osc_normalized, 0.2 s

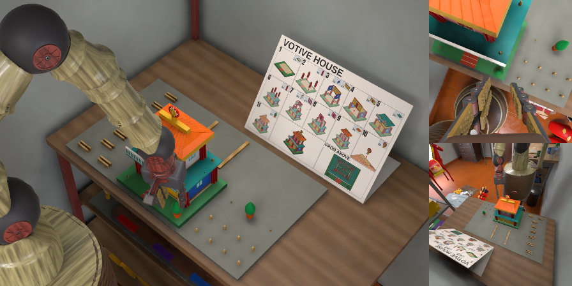R 401 -81 144, 21 8 -98, 36 -93 0, 37. Base. Camera -306 -777 1461, 52 41 -75, 62 -78 0

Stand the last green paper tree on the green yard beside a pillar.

[0.051, -0.083, 0.079, 0.003, 0.011, -0.065, 0.37, 0.000, 0.000, 0.000]
